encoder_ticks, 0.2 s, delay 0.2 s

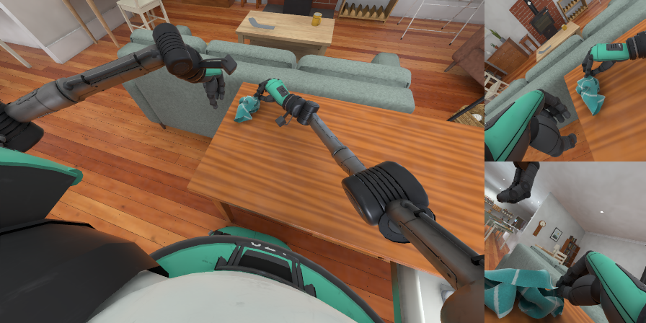R joints 55 -2 -41 34 135 -34 -105, 670 115 832, 37 68 -64, 42 49 76, 0, tips 15 41 125, 23 49 125, 5 47 125, -12 47 122, -27 49 109. L joints 63 64 -59 121 48 -74 55, 507 216 922, 0 -1 -100, -100 0 0, 28, tips 15 -25 125, 21 -68 126, 4 -68 125, -13 -69 121, -28 -71 109. Torso joints 243. Base. Head 15 54. Camera 123 19 1277, 46 15 -87, 26 -97 -3
2669,2025,1580,2436,3585,1663,852,0,15,41,125,23,49,125,5,47,125,-12,47,122,-27,49,109,2763,2775,1371,3421,2593,1210,2674,28,15,-25,125,21,-68,126,4,-68,125,-13,-69,121,-28,-71,109,243,0,0,2048,2219,2662

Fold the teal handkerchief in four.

2632,1995,1716,2468,3376,1646,933,0,17,64,116,20,37,121,4,42,123,-12,48,122,-27,50,109,2761,2777,1371,3426,2587,1215,2674,28,15,-25,125,21,-68,126,4,-68,125,-13,-69,121,-28,-71,109,243,0,0,2048,2219,2662
